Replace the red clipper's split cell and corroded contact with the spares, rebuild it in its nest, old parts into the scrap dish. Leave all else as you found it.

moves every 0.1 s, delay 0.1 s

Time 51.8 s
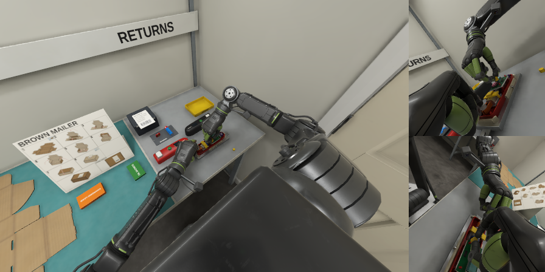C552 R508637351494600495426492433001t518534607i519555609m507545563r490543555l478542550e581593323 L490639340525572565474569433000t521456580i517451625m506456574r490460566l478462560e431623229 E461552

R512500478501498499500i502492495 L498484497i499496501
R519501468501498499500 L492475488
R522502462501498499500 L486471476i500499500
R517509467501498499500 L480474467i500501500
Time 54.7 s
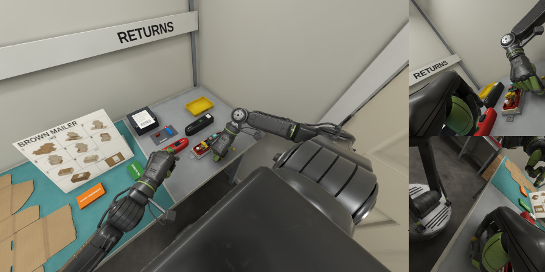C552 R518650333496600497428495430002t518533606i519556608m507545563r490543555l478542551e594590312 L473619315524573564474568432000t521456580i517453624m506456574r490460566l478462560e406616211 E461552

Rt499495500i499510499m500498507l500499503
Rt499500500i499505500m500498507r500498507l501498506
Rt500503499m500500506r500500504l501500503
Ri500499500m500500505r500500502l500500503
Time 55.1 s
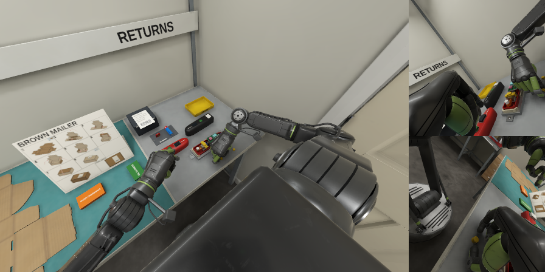C552 R518650333497600496428495430014t517526607i518567608m507543569r490541560l478540555e593590312 L473619315524573564474568432000t521456580i517453624m506456574r490460566l478462560e406616211 E461552

Rr500500502l500500502
Rr500500502
hold
Rr500500502l501500501
hold
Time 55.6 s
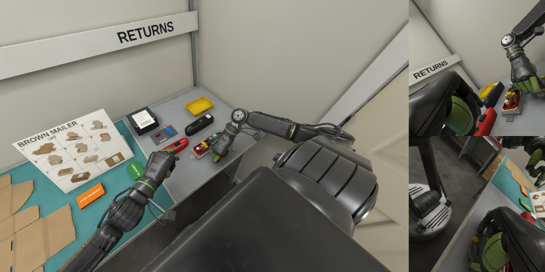C552 R518650333496600496429495430011t517528606i518566608m507543574r490541565l479539559e593590312 L473619315524573564474568432000t521456580i517453624m506456574r490460566l478462560e406616211 E461552

hold
Rr500499501
hold
R500498498
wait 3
R500485499t499489501i498512499 L489495496498498500500
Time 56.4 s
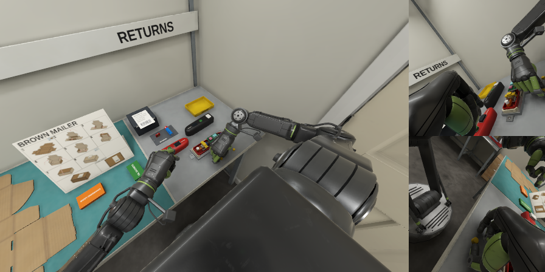C552 R518650333496600497429495430011t517528606i518566608m507543574r490540566l479539559e594590312 L473619315524573564474568432000t521456580i517453624m506456574r490460566l478462560e406616211 E461552

R499471500500501500500t498487502 L477491492495496501500
R497468504500509500500t498490501i499510500 L467486488494494502500
R495475509500519499500t499496499 L461484487493492502500
R493485513500528498500t500499499 L458483486492491502500
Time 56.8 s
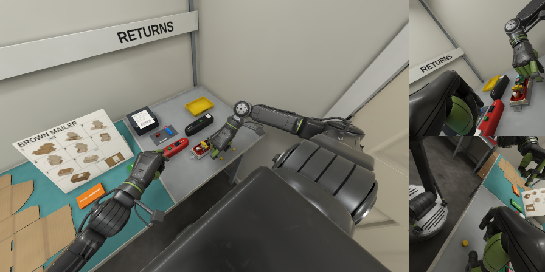C552 R517640335496600497422495437029t515516608i516578607m507543574r490540566l479539559e596585313 L462615311518578560478563425000t521456580i517453624m506456574r490460566l478462560e401611208 E461552

R492494517500535498500 L457483486491491502500
R491499518499537499500 L458484487491492502500
R491499518500538499500 L461484488492492502500e477470490
R490499518500538499500 L468487490494494502500
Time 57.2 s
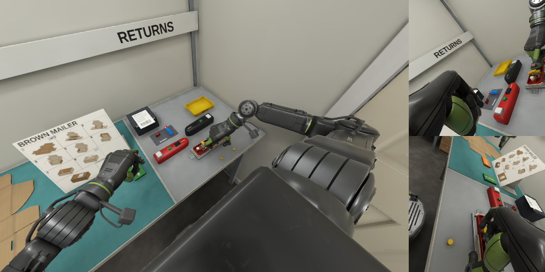C552 R513638343498600498401497490030t516516607i516578608m507543574r490540566l479539559e601581309 L442607305508586551488551415000t521456580i517453624m506456574r490460566l478462560e388597202 E461552

R490499518500538499500e500507495 L477490492496495501500
R490499518500537498500e495517495 L488495495
R490499518500537498500e489526495
R490499518500537499500e484533495
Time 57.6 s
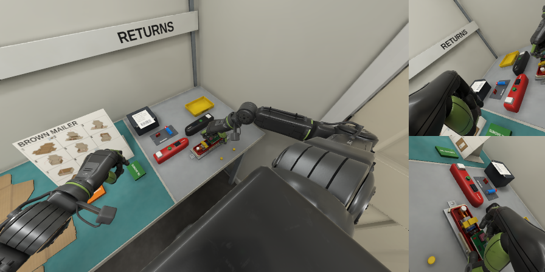C552 R510638351499600499407499537030t516516607i516578608m507543574r490540566l479539559e600584308 L435605303505588548491548413000t521456580i517453624m506456574r490460566l478462560e385593200 E461552

R490500516500534499500e479536496
R493500513501527499500
R495501508501518499500
R498501503500509499500
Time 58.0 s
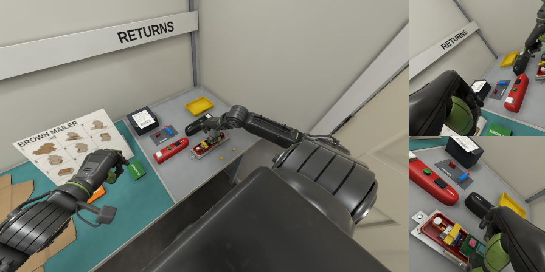C552 R507638357499600500433500574030t516516607i516578608m507543574r490540566l479539559e593597306 L435605303505588548491548413000t521456580i517453624m506456574r490460566l478462560e385593200 E461552

R499500500
hold
hold
R501499499
R501501500
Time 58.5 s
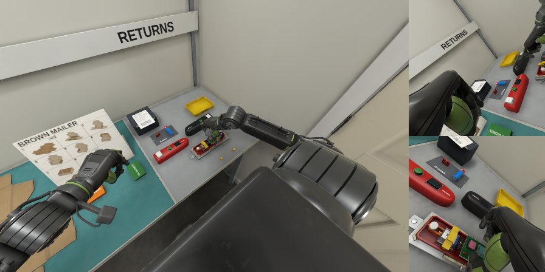C552 R506638358500600500437500577030t516516607i516578608m507543574r490540566l479539559e590600306 L436605303505588548491548413000t521456580i517453624m506456574r490460566l478462560e385593200 E461552

R501503501
R501504501
R502504500
R501504499
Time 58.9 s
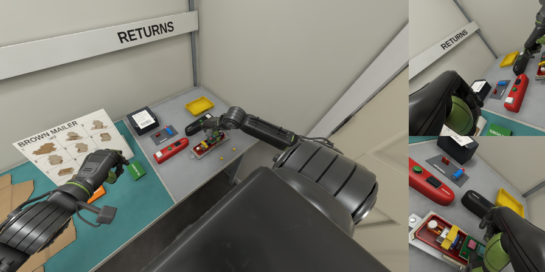C552 R506640359500600500436500577030t516516607i516578608m506543574r490540566l479539559e590600306 L436605303505588548491548413000t521456580i517453624m506456574r490460566l478462560e385593200 E461552

R500504499501501500500
R500503499
R500499499500500500500
R500499499
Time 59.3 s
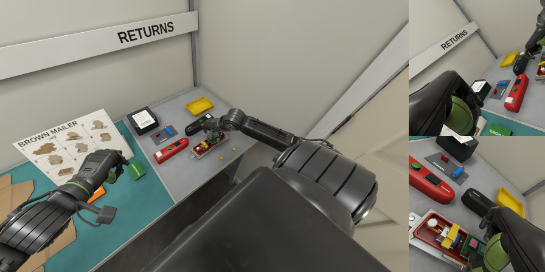C552 R507641359500600501437500578030t516516607i516578608m507543574r490540566l479539559e590601305 L436605303505588548491548413000t521456580i517453624m506456574r490460566l478462560e385593200 E461552

R500499499
hold
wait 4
R500497499
R502496500t501500500
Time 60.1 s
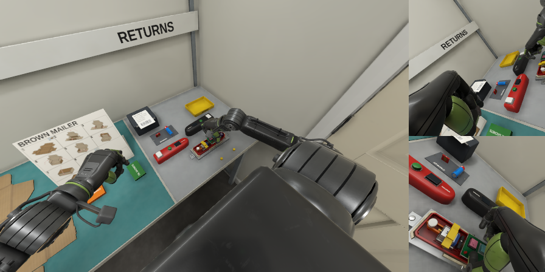C552 R507641359500600500437500578030t516516607i516578608m507543574r490540566l479539559e590601305 L436605303505588548491548413000t521456580i517453624m506456574r490460566l478462560e385593200 E461552

R509496506
R515497511
R511498509
hold
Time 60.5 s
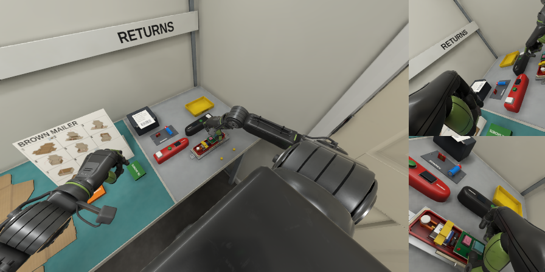C552 R510640361500600500437500578030t516516607i516578608m507543574r490540566l479539559e592598305 L436605303505588548491548413000t521456580i517453624m506456574r490460566l478462560e385593200 E461552

hold
R500498498
Rt499500500
hold
R500500499
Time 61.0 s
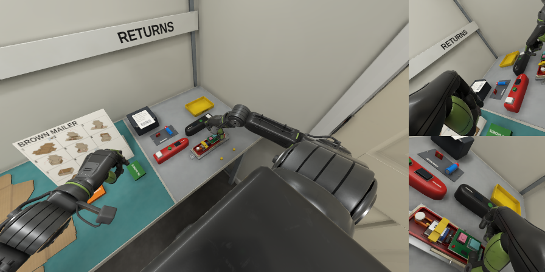C552 R511640362500600500437500578030t516516607i516578608m507543574r490540566l479539559e593597305 L436605303505588548491548413000t521456580i517453624m506456574r490460566l478462560e385593200 E461552

R500502499
R500502499
R500501499
R500501498
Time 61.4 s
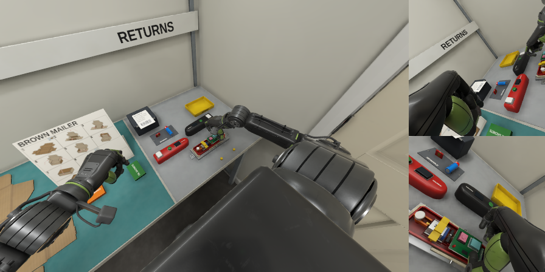C552 R511641362500600500437500578030t516516607i516578608m507543574r490540566l479539559e593598305 L436605303505588548491548413000t521456580i517453624m506456574r490460566l478462560e385593200 E461552

R500501498
R500499499
Rt501500500
hold
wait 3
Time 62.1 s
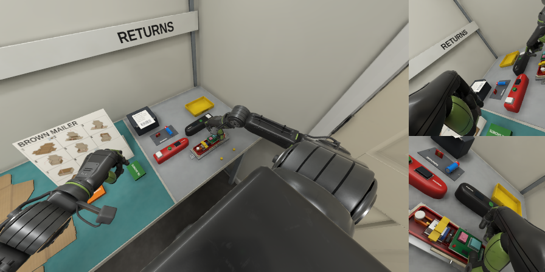C552 R511641362500600500437500578029t516516607i516578608m507543574r490540566l479539559e593598305 L436605303505588548491548413000t521456580i517453624m506456574r490460566l478462560e385593200 E461552

hold
R500498499t500499500
R500497498
R500496493
R500497488
R500499487
R500500491
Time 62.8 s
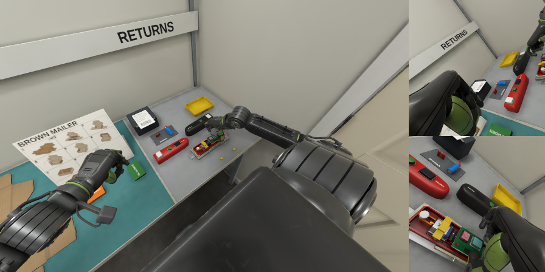C552 R511641360500600500437500577030t516516607i516578608m507543574r490540566l479539559e594598304 L436605303505588548491548413000t521456580i517453624m506456574r490460566l478462560e385593200 E461552

R500502495
R499502498
hold
hold
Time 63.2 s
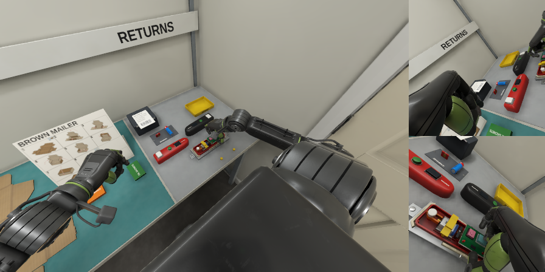C552 R511642358500600500437500578030t516516607i516578608m506543574r490540566l479539559e594598303 L436605303505588548491548413000t521456580i517453624m506456574r490460566l478462560e385593200 E461552

R500499499
hold
Rt500504500i500496500
Rt500505500
Ri500495500
Rt501504500i501495500
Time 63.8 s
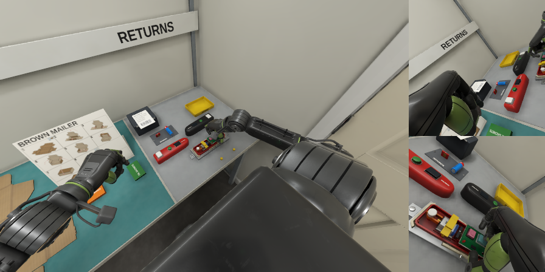C552 R511642358500600500437500578025t516519607i516575608m507543574r490540566l479539559e594598303 L436605303505588548491548413000t521456580i517453624m506456574r490460566l478462560e385593200 E461552

R500499499t500498500i500495500
Rt500498499i501495500
Ri501495500
Ri501495500
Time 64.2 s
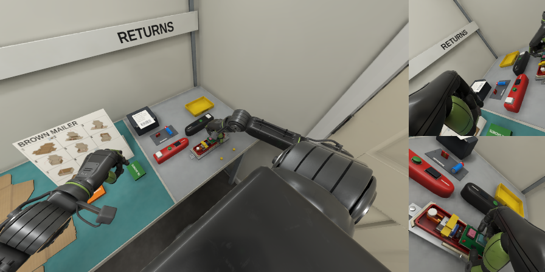C552 R511642358500600500437500578023t516519607i517569608m506543574r490540566l479539559e594598303 L435605303505588548491548413000t521456580i517453624m506456574r490460566l478462560e385593200 E461552

Rt500502500i500498499
Rt500506499i500496498m500500498r500500498l500500499
Rt501509498i501493496m500500497r500500497l500500497
Rm500500497
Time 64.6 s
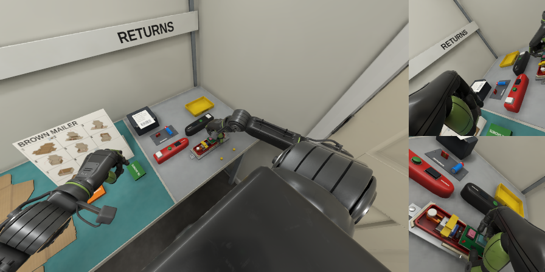C552 R511642358500600500437500578022t516520607i517570608m507543572r490540565l479540558e594598303 L436605303505588548491548413000t521456580i517453624m506456574r490460566l478462560e385593200 E461552

R500500499t500507498i502490496m500500497r500500497
Ri502491496m500500497r500500497l501501498
Rm500500497l501501498
Rm500500497r500500497l501501498
Rm500500497l500500498
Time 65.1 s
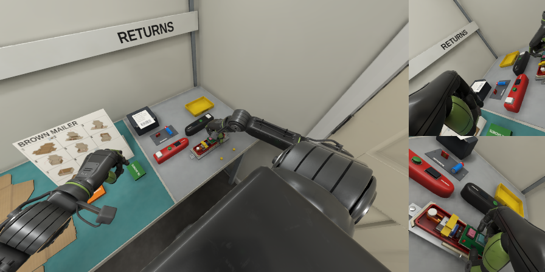C552 R511642358500600500437500577022t516520607i517570608m507543569r490540561l479540555e594598303 L436605303505588548491548413000t521456580i517453624m506456574r490460566l478462560e385593200 E461552

Rm500500497r500501497l500500498
hold
Rm500501497r500501498l500501498
hold
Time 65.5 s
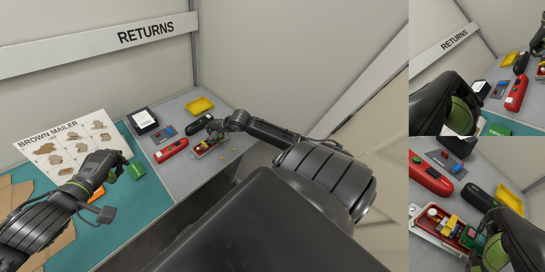C552 R511642358500600500437500578022t516520607i518570608m507544565r490541558l479541553e594598303 L436605303505588548491548413000t521456580i517453624m506456574r490460566l478462560e385593200 E461552

R500499498
Rm500501499r500501499
R500497499
R500495499
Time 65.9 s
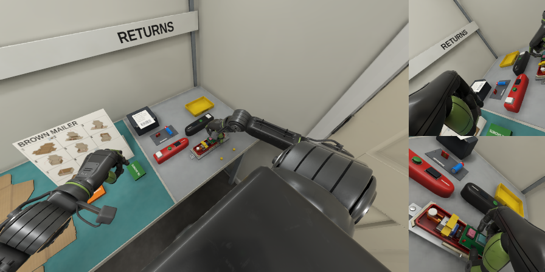C552 R511642358500600500437500578022t516520607i518570608m507545563r490541557l478541551e594598303 L436605303505588548491548413000t521456580i517453624m506456574r490460566l478462560e385593200 E461552

R500493499t500506497r499501499
R500490499
R500489499
R500492499
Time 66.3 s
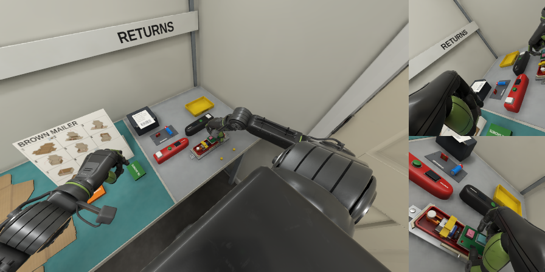C552 R511639358500600500437500577022t517520608i518570608m507545562r490542556l478542551e594597303 L436605303505588548491548413000t521456580i517453624m506456574r490460566l478462560e385593200 E461552

R500496499
hold
hold
R511495500
R525493500
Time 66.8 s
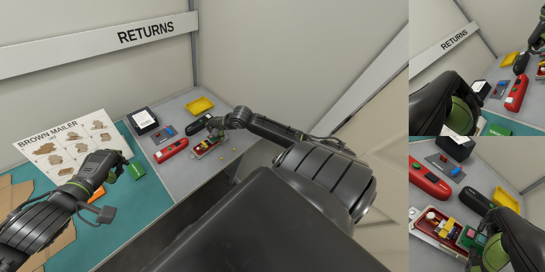C552 R511638358500600500437500578022t517520608i518570608m507545562r489542556l478542551e595597304 L436605303505588548491548413000t521456580i517453624m506456574r490460566l478462560e385593200 E461552

R542494501
R554497502
R558501503
R553505503
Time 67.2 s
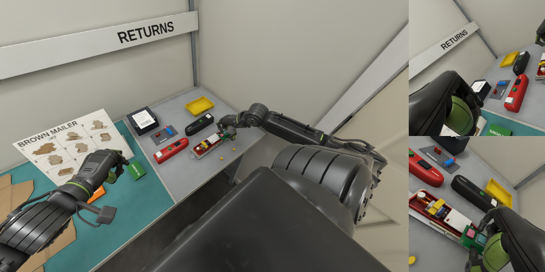C552 R527636359500600500437500577022t517520608i518570608m507545562r489542556l478542551e604589294 L436605303505588548491548413000t521456580i517453624m506456574r490460566l478462560e385593200 E461552

R537514502
R520523501
R507525500
R501521499
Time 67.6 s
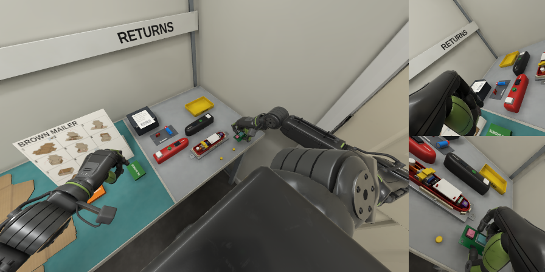C552 R544642360499600500437500577022t517520608i518570608m507545562r489542556l478542551e608588284 L435605303505588548491548413000t521456580i517453624m506456574r490460566l478462560e384593200 E461552

R499517499
R499514499
R499508499
hold
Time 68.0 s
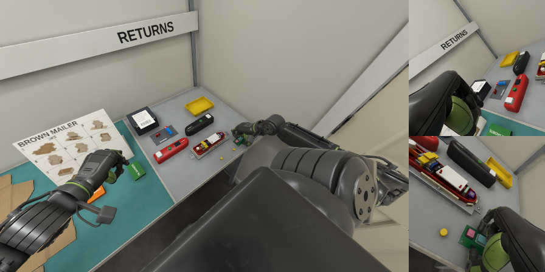C552 R544650360500600500437500577022t517520608i518570608m507545562r489542556l478542551e607591283 L435605303505588548491548413000t521456580i517453624m506456574r490460566l478462560e385593200 E461552

hold
hold
R499499500
Ri501491497r500501500
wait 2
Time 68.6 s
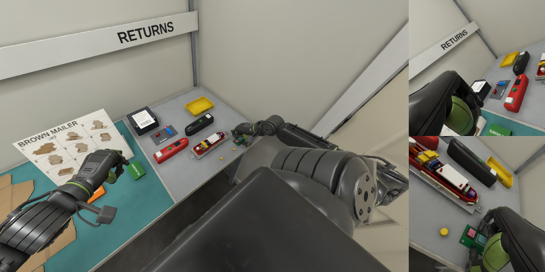C552 R544651360500600500437500577022t517520607i518570608m507545562r490542556l478542551e607591283 L435605303505588548491548413000t521456580i517453624m506456574r490460566l478462560e385593200 E461552

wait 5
Rt499503499i500495499
R500500499t500499500i500499500
R500501498t500498500i500502500
Rt499496500i500505500
Rt499493503i499510500m500499503r500499502l500499501
R500500499t499492503i499510500m500499506r500500504l500499504
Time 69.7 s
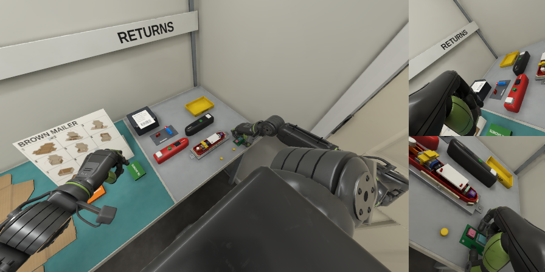C552 R544651360500600500437500577025t516519607i518572608m507545563r490543556l478542551e607591283 L435605303505588548491548413000t521456580i517453624m506456574r490460566l478462560e385593200 E461552

Rt499492503i498509500r500499504l500499503
Rt499492502i499502500m500500506l501499505
R501495498i499498500m500500506r500497504l500500503
R501483498t499493502i500497500m500499505r500498504l500500503
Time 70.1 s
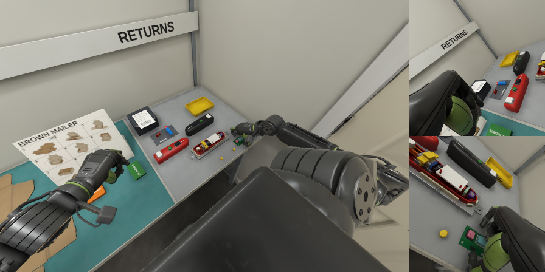C552 R544650360500600500437500577033t515514609i516581608m507544570r490542561l478540556e607591283 L436605303505588548491548413000t521456580i517453624m506456574r490460566l478462560e385593200 E461552

R495471499t500499499r500499504l500500502
R485467498t501504498
R469474497t501506497r500500502
R453486496l501500501
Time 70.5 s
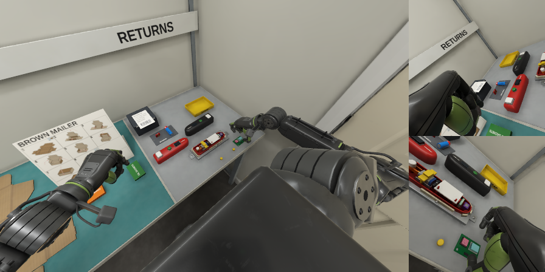C552 R540639360500600500437500577034t515512609i516579608m507543574r490540565l478540558e607589285 L435605303505588548491548413000t521456580i517453624m506456574r490460566l478462560e384593200 E461552

R445495496
R446498496l501499501
R455500496m500500501
R466501496
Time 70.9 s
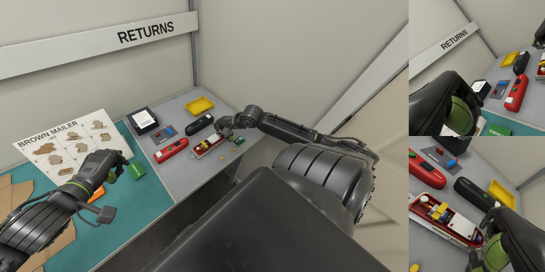C552 R518637358500600500437500578030t516516607i516579608m507543574r490540566l479539559e601591299 L436605303505588548491548413000t521456580i517453624m506456574r490460566l478462560e385593200 E461552

R479501497
hold
hold
R500499498
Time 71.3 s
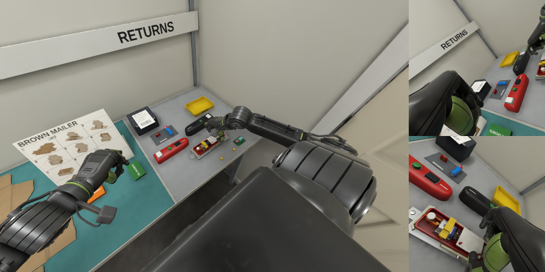C552 R511638358500600500437500578030t516516607i516579608m507543575r490540566l479539560e595595305 L436605303505588548491548413000t521456580i517453624m506456574r490460566l478462560e385593200 E461552

hold
hold
Re497507496
Re491519489
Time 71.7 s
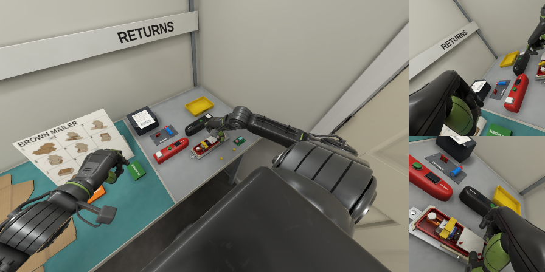C552 R511638357500600500437500578030t516516607i516579608m507543575r490540566l479539560e595596304 L436605303505588548491548413000t521456580i517453624m506456574r490460566l478462560e385593200 E461552

Re486527484
Re483529483
Re481528483
R500499500e479527484
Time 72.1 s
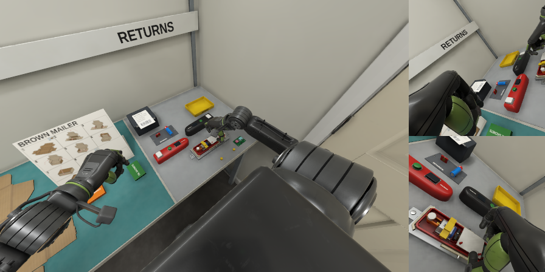C552 R511638357500600500437500578030t516516607i516579608m507543575r490540566l479539560e590605299 L436605303505588548491548413000t521456580i517453624m506456574r490460566l478462560e385593200 E461552

Re479523486
hold
hold
R500500499
